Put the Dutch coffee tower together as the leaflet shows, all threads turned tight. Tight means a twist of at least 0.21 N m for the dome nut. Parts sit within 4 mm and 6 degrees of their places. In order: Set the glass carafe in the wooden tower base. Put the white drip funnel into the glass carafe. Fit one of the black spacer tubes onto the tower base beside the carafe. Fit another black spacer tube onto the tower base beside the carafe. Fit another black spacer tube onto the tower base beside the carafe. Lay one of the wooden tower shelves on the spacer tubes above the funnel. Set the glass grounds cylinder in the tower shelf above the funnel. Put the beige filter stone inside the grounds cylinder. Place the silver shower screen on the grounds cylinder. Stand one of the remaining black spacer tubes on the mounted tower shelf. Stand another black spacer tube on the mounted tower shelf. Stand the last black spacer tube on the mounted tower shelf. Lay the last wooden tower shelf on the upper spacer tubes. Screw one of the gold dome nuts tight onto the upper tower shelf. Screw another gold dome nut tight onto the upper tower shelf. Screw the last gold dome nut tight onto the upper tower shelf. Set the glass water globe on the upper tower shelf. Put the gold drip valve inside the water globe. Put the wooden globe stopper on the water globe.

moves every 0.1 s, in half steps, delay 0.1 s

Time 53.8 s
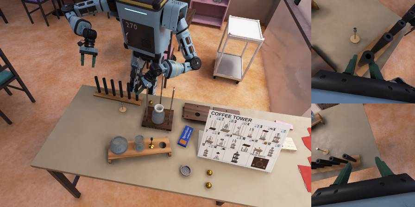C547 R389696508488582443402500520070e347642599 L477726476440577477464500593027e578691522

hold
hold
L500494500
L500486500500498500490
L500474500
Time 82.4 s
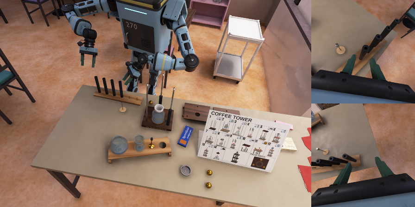C547 R389696508488582443402500520070e348641599 L457712486440577476463500593042e566668491

L480528494
L474538490
L470542490
L472542492
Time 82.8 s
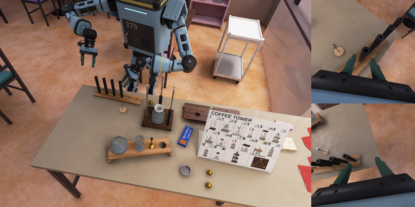C547 R389696508488582443402500520070e348641599 L453718485440577476463500593042e562671491

L478532492
L486520494
L494508498
hold
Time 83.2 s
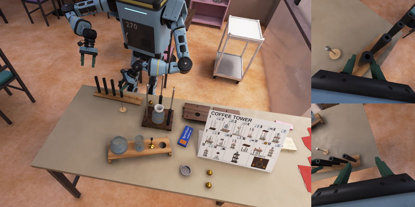C547 R389696508488582443402500520070e348641599 L448725483440577476463500593042e557675492

hold
L500500500500500502471
hold
L500500500500500500500
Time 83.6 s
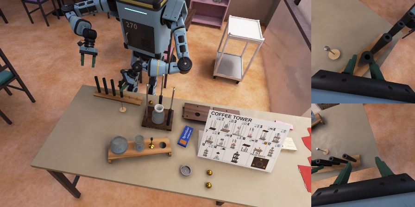C547 R389696508488582443402500520070e348641599 L448726483440576477463500593030e557675493

hold
hold
hold
L500496500
L500490500500500500490
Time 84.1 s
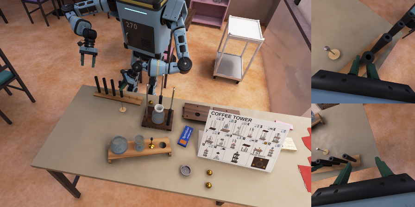C547 R389696508488582443402500520070e348641599 L448726483440576476463500593020e557675493

L500480500
L500470500
L502462500
L502460500
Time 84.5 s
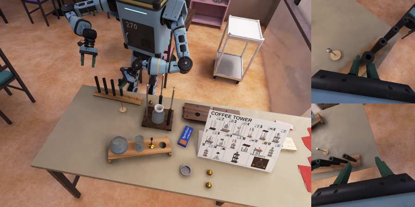C547 R389696508488582443402500520070e347641599 L448720483440576476463500593020e557674492

L500466502e498482486
L498476500
L500488500
hold
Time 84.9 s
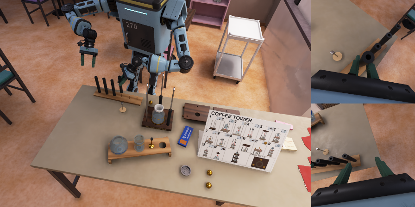C547 R389696508488582443402500520070e347641599 L448714483440576476463500593020e557670489

hold
L500500500
hold
L500494498500498500500
L502482496500494500500
L506460492500484500500
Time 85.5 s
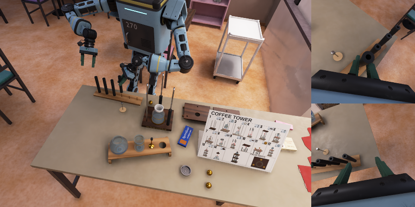C547 R389696508488582443402500520070e347641599 L448713483440576476463500593020e557670489

L512438486500474500500
L514424484500470500500
L516416482500468500500
L516414480500466500500e472472480
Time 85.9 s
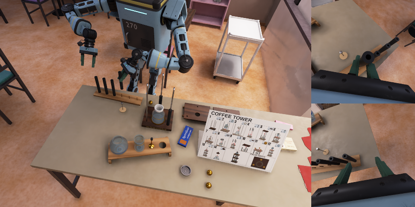C547 R389696508488582443402500520070e347641599 L450701480445576466448500585020e556668487

L516412480500464500500e466468478
L516414482500464500500e460468478
L516412482500464500500
L518412482500464500500
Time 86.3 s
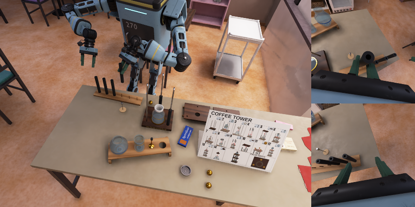C547 R389696508488582443402500520070e347641599 L454681476456576453427500568020e549661483

L518410482500464500500e456444478
L516414482502466498500e466414472
L516414482502466498500e474392472
L518414484500464500500e480388478
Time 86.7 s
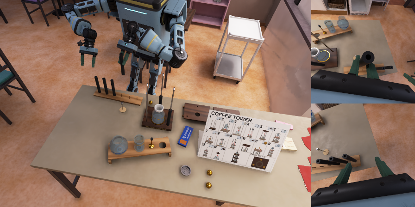C547 R389696508488581443402500520070e347641599 L458662472470576443411500546020e540648477

L520414484500464500500e486386488
L522422478500466500500e494394496
L528434472500466500500e504408502
L536452462500466500500e516426506
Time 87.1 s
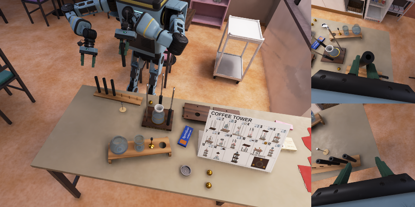C547 R389696508488581443402500520070e347641599 L462643467487576437402500520020e537624475

L544462450500466500500e526436508
L552480440500466500500e536444510
L556494436500466500500e540448512
L560494432500466500500e538448514
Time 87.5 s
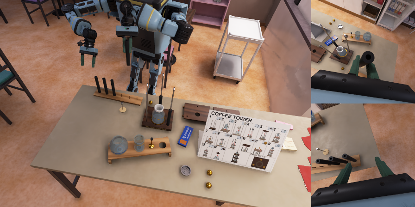C547 R389697508488582443402500520070e347641599 L471636456504577436400500493020e542609476

L560498432500466500500e532452516
L558500432500464500500e524454518
L558496432500466502500e516452520
L558502434500466500500e510470512
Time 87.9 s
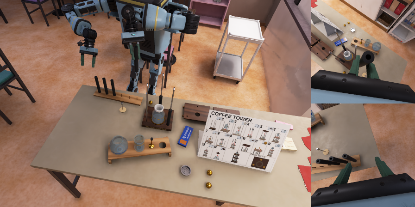C547 R389696508488581443402500520070e347641599 L485635441522576439406500466020e549598480

L556500438500468500500e504494502
L544498448500474500500e500504498
L530496464500482500500e498502500
L518502482500490500500
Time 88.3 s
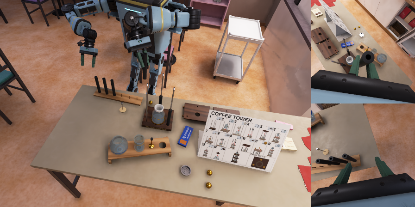C547 R389696508488581443402500520070e347641599 L497635428535577446416500445020e551595481

L506500494498496500500
hold
hold
hold
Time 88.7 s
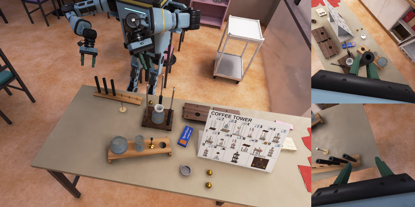C547 R389696508488582443402500520070e348641599 L499635425538576448419500441020e551595481

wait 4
L500502500
L500504500
L502508498
L502510498
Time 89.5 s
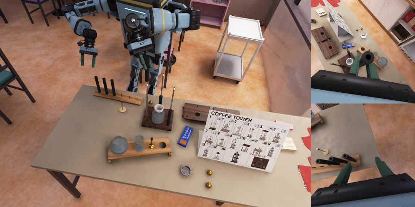C547 R389696508488582443402500520070e347641599 L499636425538576448419500441020e551596481

L502510498498500498500
L502510498
L500510498
L500510498
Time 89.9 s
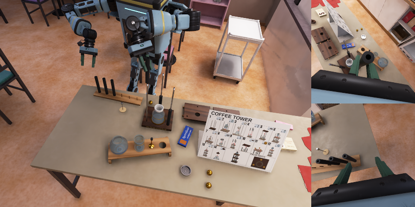C547 R389696508488582443402500520070e347641599 L500638425538576447419500441020e551597480

L500510498
L500510500
L500510500
L500510500
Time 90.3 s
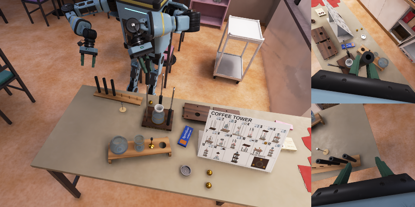C547 R389696508488582443402500520070e347641599 L500640424538575447419500441020e551598480

L500506500
hold
hold
hold
L500514502500500500506
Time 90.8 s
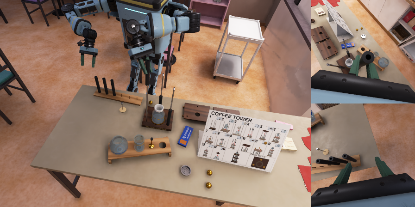C547 R389696508488582443402500520070e347641599 L500641424538576447419500441020e551598480

L500530500
L498556500e500518494
L498574500e500526492
L498586500e498536490
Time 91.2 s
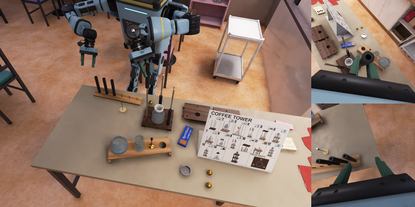C547 R389696508488582443402500520070e347641599 L500648424538575447419500441020e551601479

L498590500e498540490
L498592500500500502500e494540490
L498594500e492542490
L496592498e490544490
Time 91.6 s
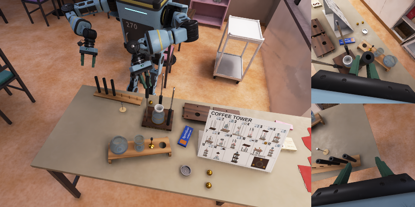C547 R389696508488582443402500520070e348641599 L500668424538576447419500441020e550610477

L496592498e486544492
L496594498e486546494
L496590498e482544496
L496594498e480548496
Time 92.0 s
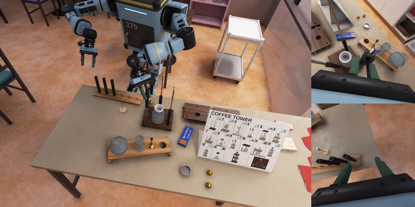C547 R389696508488581443402500520070e347641599 L500689424539576447419500441020e547619475

L496592498e480550498
L494592498e478550500
L494586498e476548502
L494572498e478542504
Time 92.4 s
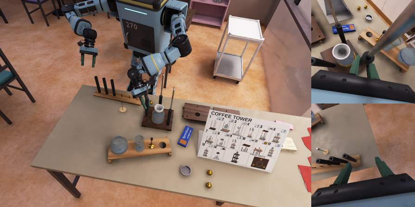C547 R389696508488582443402500520070e347641599 L500710425539576447419500441020e543630474

L494554498e482532504
L494532498
L494518498500500502518
hold
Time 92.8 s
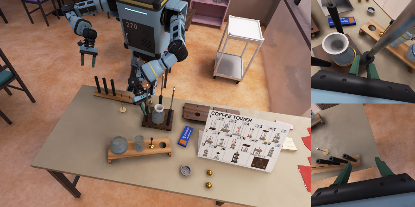C547 R389696508488582443402500520070e347641599 L501722425539575447419500441020e539638475

L500500498500500500500
hold
hold
hold
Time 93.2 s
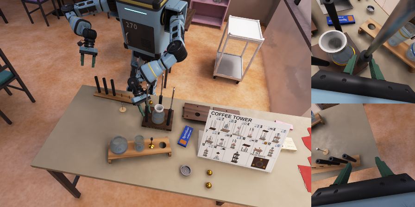C547 R389696508488582443402500520070e347641599 L500723424538576447419499441038e539638475

L500500500
hold
hold
L496492506
L490482514
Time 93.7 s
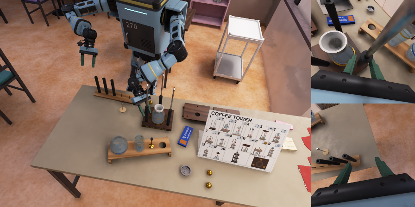C547 R389696508488582443402500520070e347641599 L500723424538576447419499441038e539638475

L482466524
L476456534
L474448540500502500500
L478450546500504500500e500466498
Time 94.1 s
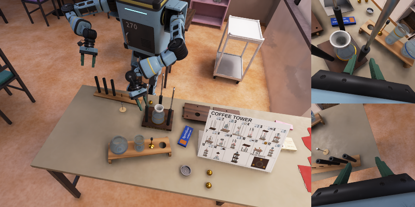C547 R389696508488582443402500520070e347641599 L495715431538576447419499441038e539635475

L494456554502510500500
L510468562504520500500
L528478568506528502500
L538482572508532502540e574476506
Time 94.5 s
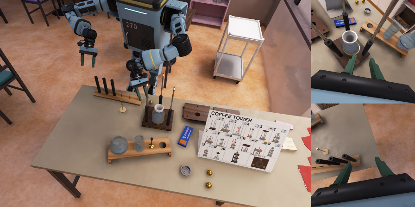C547 R389696508488582443402500520070e347641599 L495706443531577444413500451038e544628475

L540486572508534502540e574476510
L536490568508534502540e572484514
L532492554508534500533e566488518
L528496540508534498500
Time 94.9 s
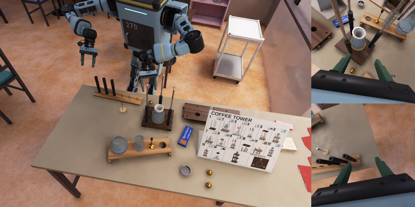C547 R389696508488582443402500520070e347642599 L503703459514581443403500475078e561623477

L522500528508534496500
L516502516508534494500
L514504508508534494500e550512522
L512506506508534494500e552514524
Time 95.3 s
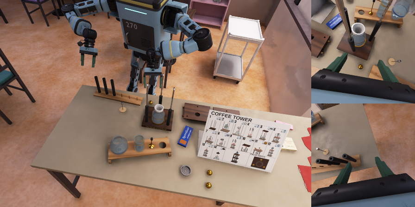C547 R389696508488582443402500520070e347641599 L507703464502584446400504502090e573622481

L514508506508534494500e548512524
L512504504506534494500e548512526
L512506506506534494500e542506524
L512504506506534494500e538498524
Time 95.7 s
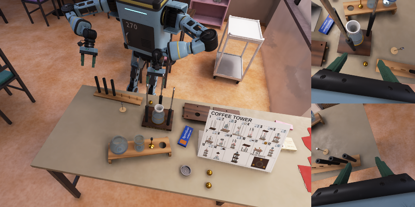C547 R389696508488582443402500520070e347642599 L510704466492587452404507528090e584625486

L514508506508534494500e538506526
L514504506508534494500e538508528
L514506506508534494500
L514506506508536494500
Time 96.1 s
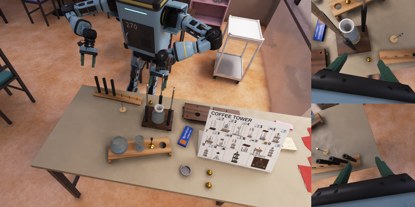C547 R389696508488581443402500520070e347641599 L513705467484590460416509553090e592626492

L514506508508536494500
L514506508506534494500
L514506508508534494500
L516506508508534494500
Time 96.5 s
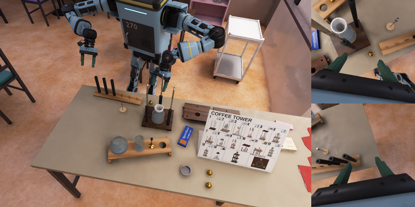C547 R389696508488582443402500520070e347641599 L516707469479593470433508574090e598626497

L516506506506534494500
L514506508508536494500
L516506508508536494500
L516506508508534494500
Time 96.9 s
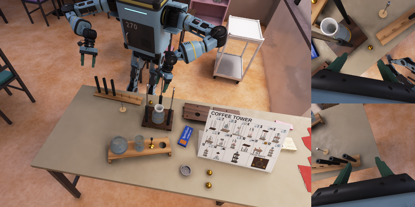C547 R389696508488582443402500520070e347641599 L520708471476595482456505590090e601626500

L516504508508534492500
L516504506506532494500
L510504504504520496500
hold
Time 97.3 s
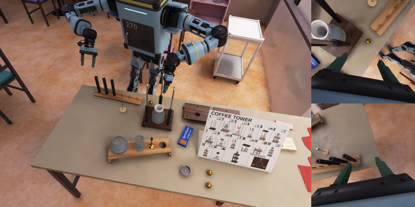C547 R389696508488582443402500520070e347641599 L523709472477597493478502598090e602626501

hold
L510502498500514498500
L520506498500530494500
L526510496500534494500
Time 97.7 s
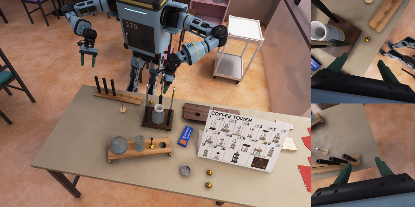C547 R389696508488582443402500520070e347641599 L525709472478597495487502599090e602626502

L530512492498534494500
L532512488494534492500
L534514486492534492500
L534514486492534494500
